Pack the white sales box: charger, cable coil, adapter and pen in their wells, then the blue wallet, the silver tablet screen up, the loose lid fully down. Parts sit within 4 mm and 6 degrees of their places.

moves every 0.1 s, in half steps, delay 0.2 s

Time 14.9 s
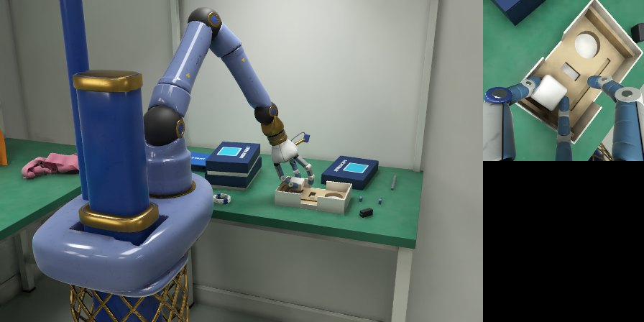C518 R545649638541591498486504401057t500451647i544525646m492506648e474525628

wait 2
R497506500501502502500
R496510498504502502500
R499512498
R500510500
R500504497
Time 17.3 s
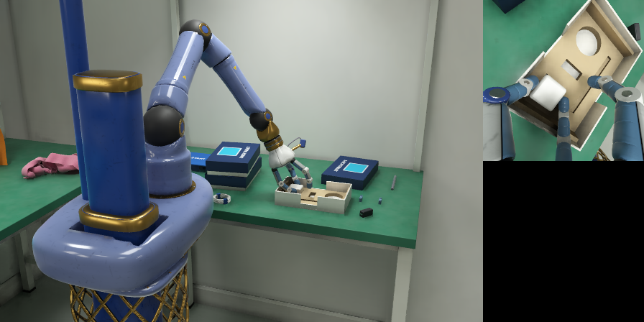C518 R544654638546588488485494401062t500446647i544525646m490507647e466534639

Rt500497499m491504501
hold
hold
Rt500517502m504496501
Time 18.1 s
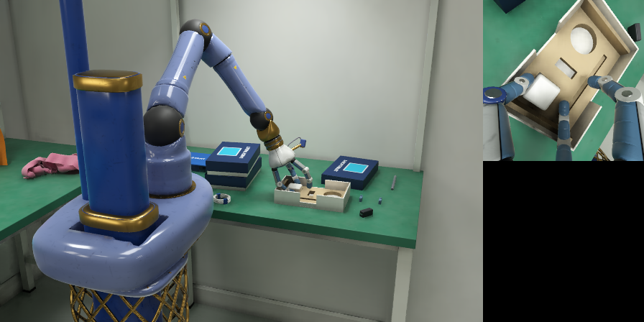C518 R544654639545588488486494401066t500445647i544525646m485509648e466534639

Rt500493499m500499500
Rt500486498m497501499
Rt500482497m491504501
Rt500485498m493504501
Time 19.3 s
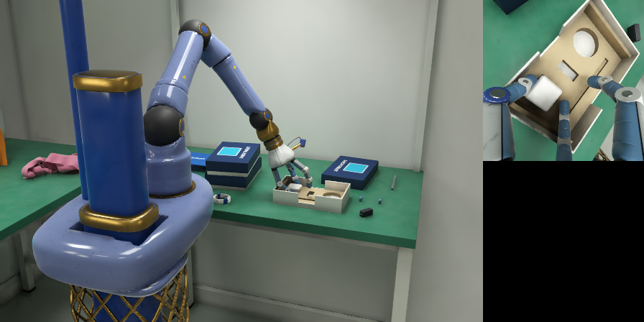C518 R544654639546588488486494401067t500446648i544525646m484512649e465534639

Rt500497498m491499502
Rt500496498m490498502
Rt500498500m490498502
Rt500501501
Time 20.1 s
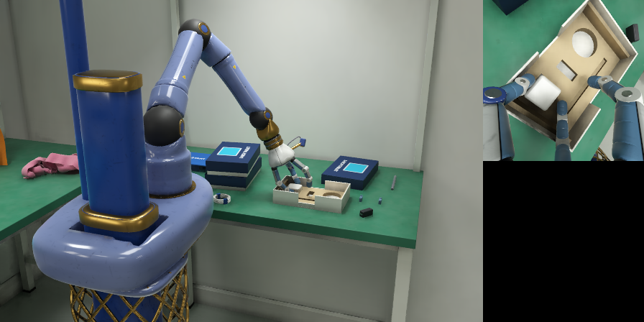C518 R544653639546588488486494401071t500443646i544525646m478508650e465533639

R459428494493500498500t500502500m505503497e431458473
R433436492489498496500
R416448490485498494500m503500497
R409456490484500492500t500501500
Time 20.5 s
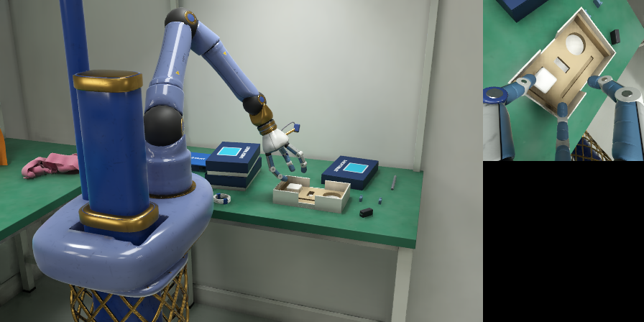C518 R537639638547587486486491401071t500444647i544525646m478511649e456525634

R404462491484498492500m501500499e371508482
R402468488482498494500e369520478
R402482488482498494500e370536477
R403502490484498492500e377550479
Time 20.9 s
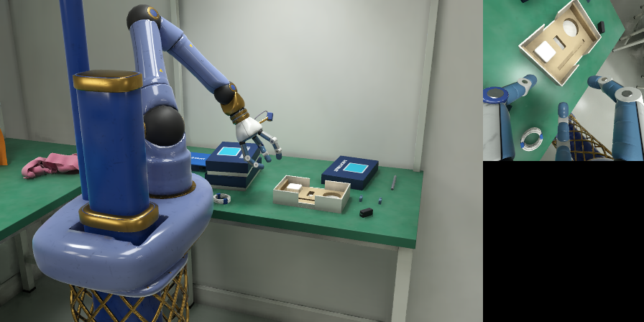C518 R514628635552582477488480403069t500445647i544525646m480511647e423524627

R410528492484500492500e390566490
R421554493487500493500e404584501
R435570495489498496500e427584507
R451574495492500496500e450574511
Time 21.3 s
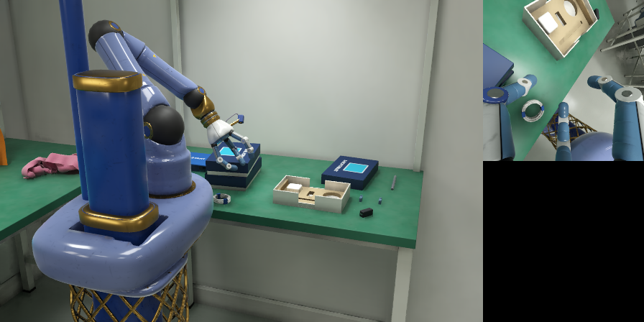C518 R494634634557576469488471405069t500445647i544525646m481511647e399538624

R468562498496500498500e467562510
R483544498e478544507
R493526498e493522508
Re504504505
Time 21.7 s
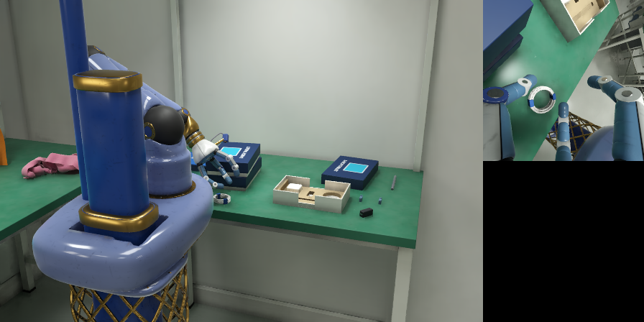C518 R487646633560573466488467406069t500445647i544525646m481511647e391550626

R500502500
R500500500
hold
Rt500508500i497498500m491505500
hold
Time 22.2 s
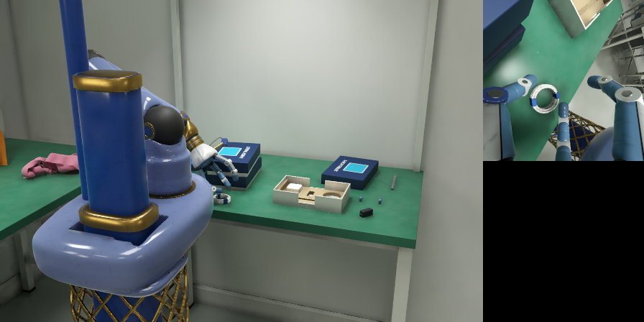C518 R486649633559574466488467406069t500445647i544525646m481511647e390553626

Rm491505500
Rm490506500
Rm489506500
Rm489506500
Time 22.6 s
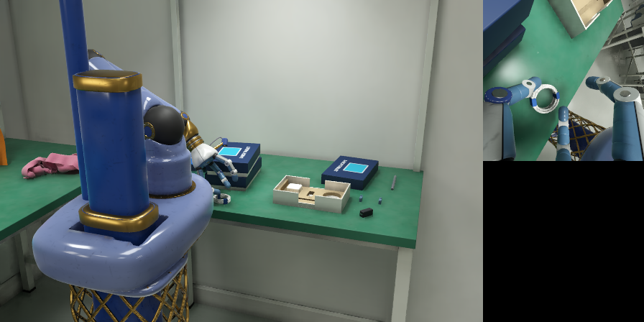C518 R486649633559574467488467406069t500453647i541523646m472516647e390553627

hold
hold
hold
Rm499501500
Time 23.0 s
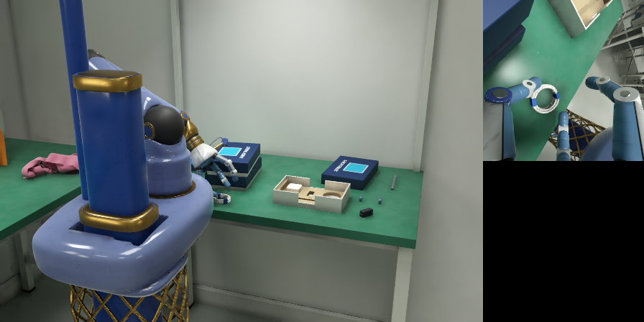C518 R486649633559574467488467406077t500453647i541523646m460523647e390553626

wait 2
R500514500
R498526501499502498500
R500528503
R500524500
R502514499
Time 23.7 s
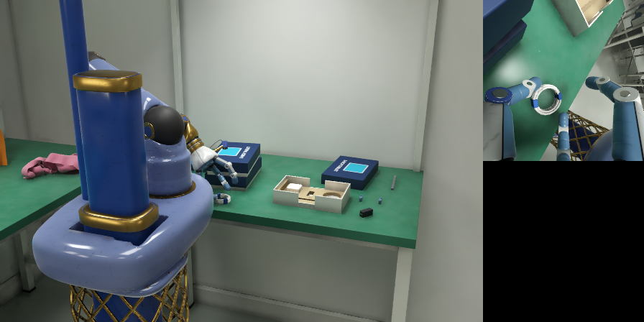C518 R486652633559573466487467407078t500453647i541523646m460523647e390556628

R500504500
hold
hold
Rt500511500m509495500
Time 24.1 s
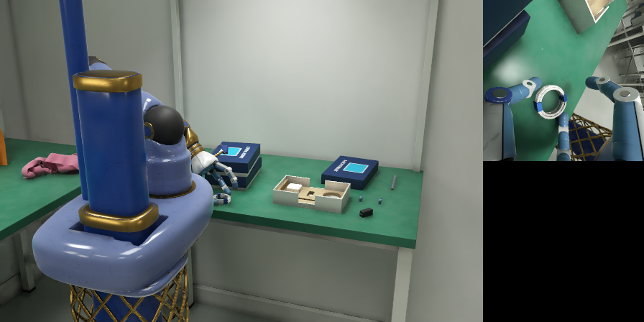C518 R486655633559573466487467407078t500453647i541523646m460523647e390558630

Rt500513500m511494500
hold
Rm506496500
Rt500507499m508493498
Rt500509498m511490497
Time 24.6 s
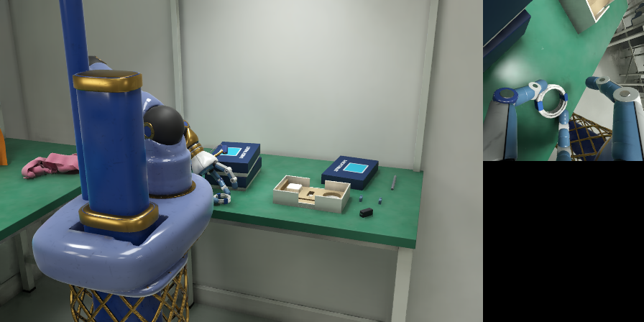C518 R486655633559573466487467407066t500463647i541523646m467521647e390558630

Rt500512497m512488496
Rt500513497m511486496
Rt500515496m510484495
Rt500516495m509483495
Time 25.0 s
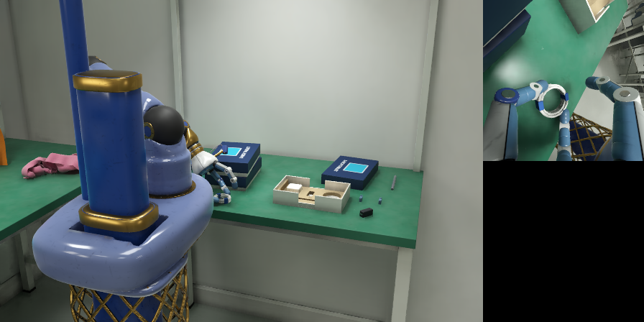C518 R486655633559573466487467407064t500464647i541523646m469521647e390558630

hold
hold
R500484500
R500468500
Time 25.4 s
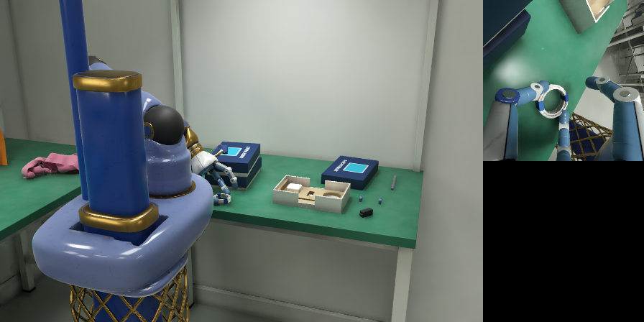C518 R486655633559573466487467407065t500466647i541523646m466520647e390558630

R502468499
R502474499
R500486500
hold
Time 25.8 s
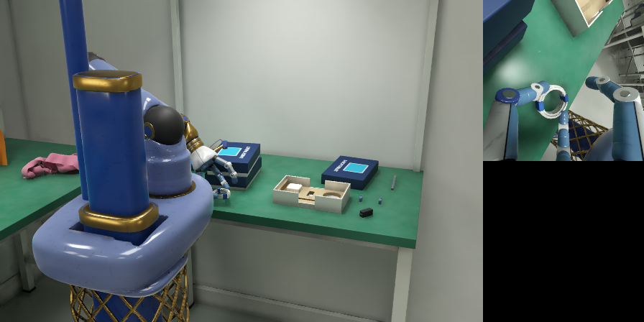C518 R486650633559573466487467407065t500466646i541523646m465520647e390555627

hold
R513480500498498501500
R528456501498494501500
R546438500498488501500
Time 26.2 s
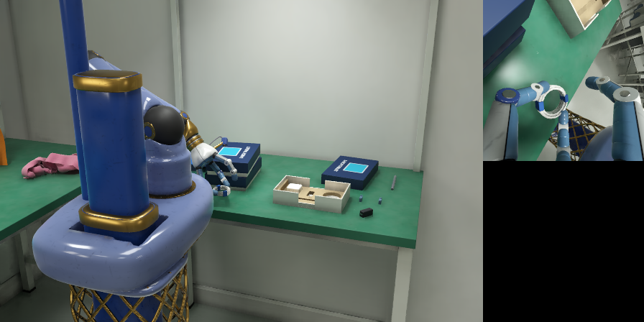C518 R486648633559573466487467407065t500466646i541523646m465520647e389554626

R561430500497486502500
R578440502496482501500
R591456502496478501500
R599474503496476501500
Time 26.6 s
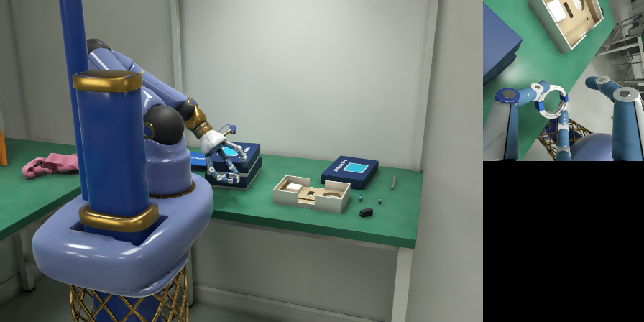C518 R496636633560574469495465406065t500466646i541523646m465520647e395544626

R604488503494474499500
R605502504494472499500
R605512504496472498500
R604520503496474498500
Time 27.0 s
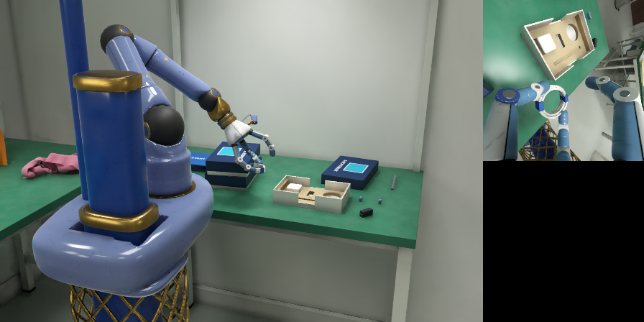C518 R517629634564574477511461408065t500467646i541523646m465520647e412536633

R602524504497474500500
R602528504497474500500
R602532504497474500500
R601536505496474501500
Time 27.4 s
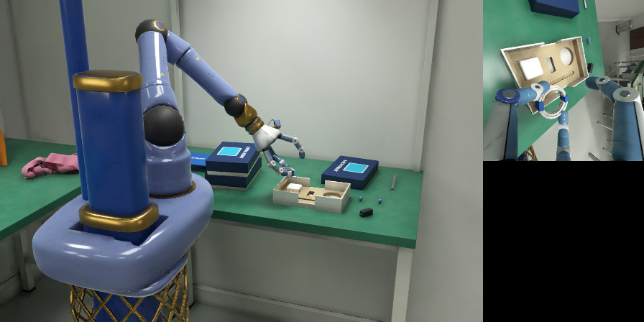C518 R541633635567573486529458414065t500467646i541523646m465520647e437533640

R599538503497474500500
R589536504497476500500e603522493
R576534504497478500500
R547532501499486498500
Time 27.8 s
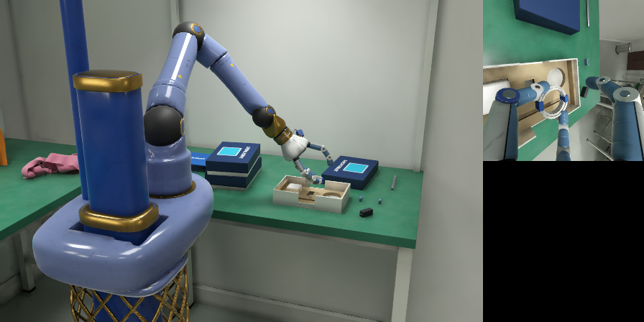C518 R566642635569572497545454424065t500467646i541523646m465520647e469537641

R520526500
R504518502
R503508500
R500502500501498502500
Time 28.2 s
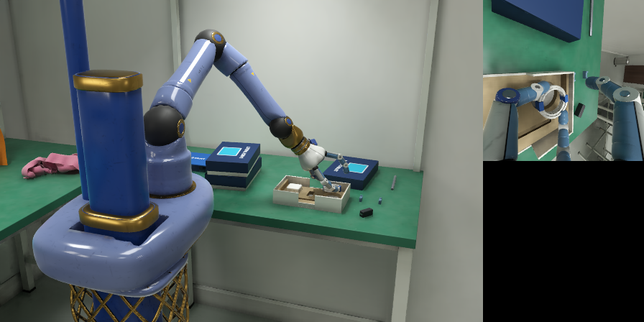C518 R574648636569572501551452428065t500467646i541523646m465520647e477542642

hold
R500500500
hold
hold
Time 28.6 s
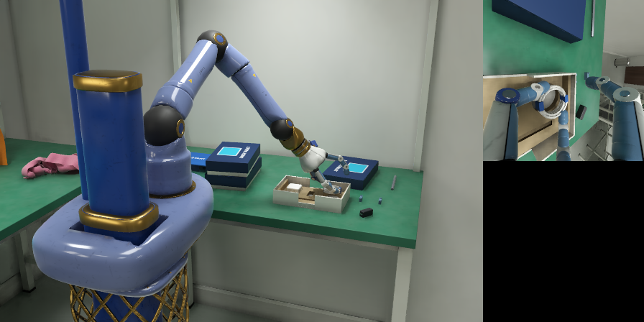C518 R575649636569572502552453429065t500467646i541523646m465520647e478542641

hold
R500506500
R497514500500498500500
R498514501
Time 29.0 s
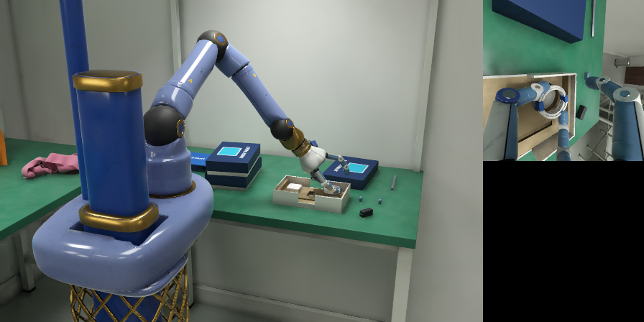C518 R575649636569572502552453429065t500467646i541523646m465520647e478542641

R501508502
R500504503
R498502504503500500500
R498502501510500500500
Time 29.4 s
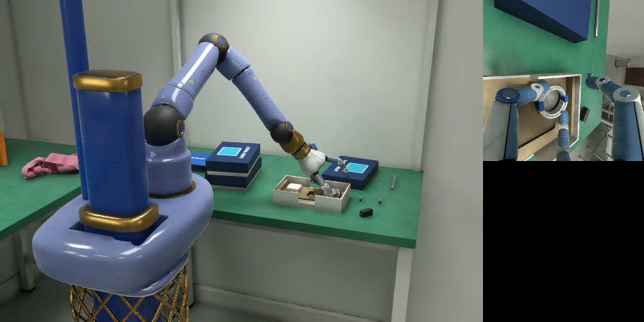C518 R574652636569572503552453429065t500467646i541523646m465520647e479544642

R502502496515500503500
R502504493515500503500
R502506493510500503500
R500502497
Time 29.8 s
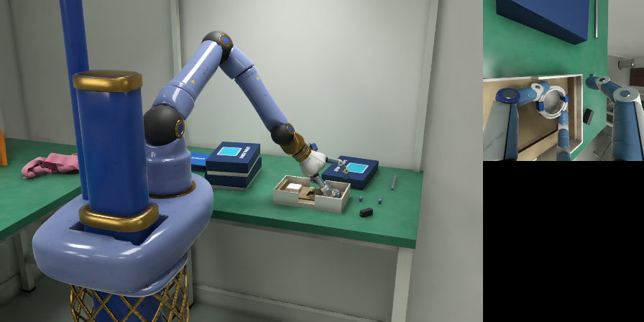C518 R575653636568573509553460425065t500467646i541523646m465520647e483542638

Rt500499500m508496499
Rt500498501m513493498
Rt500497501m514493497
R498502501m514490496
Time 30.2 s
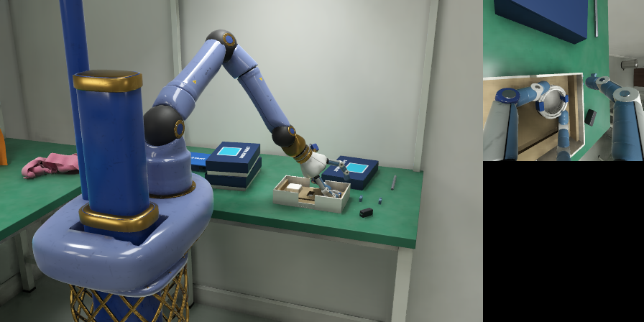C518 R575653635568573511553462424065t500466646i541523646m466521647e485541637

Rt500501501m512488496
Rt500490500m503495498
Rt500484500m498498499
Rt500482499m493500499
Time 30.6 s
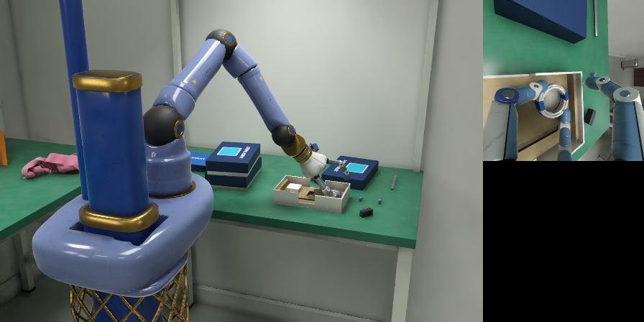C518 R575652635568573511553462424064t500464647i541523646m470521647e485541637

Rt500480499m488504500
Rt500477500m488507501
Rt500478501m497504501
Rt500483502m503501501
